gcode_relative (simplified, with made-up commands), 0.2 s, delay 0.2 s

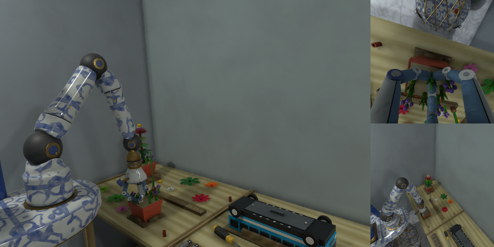R 381 -7 91, -1 0 -100, 24 97 0, 7, tips 0 -12 132, 9 5 132, -10 5 132. Base. Camera -190 -902 599, 69 70 -18, 70 -71 -6

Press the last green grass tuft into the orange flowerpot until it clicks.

G91 G1 X0.1 Y0.0 Z-1.7 A0.0 B0.0 C0.0 S0.0
M100 (thumb) 0.0 2.7 -0.9
M100 (index) -3.1 -2.0 -2.6
M100 (middle) 2.6 -1.8 -2.3
